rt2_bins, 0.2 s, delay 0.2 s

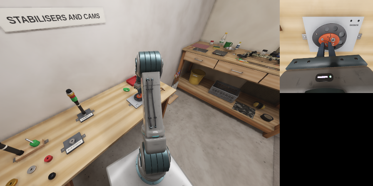R 544 -216 58, 0 1 -100, -30 95 1, 12. Base. Camera -5 108 644, 63 -37 -68, -51 -86 0

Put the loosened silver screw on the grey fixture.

0 128 128 128 128 127 43 227 128 128 128
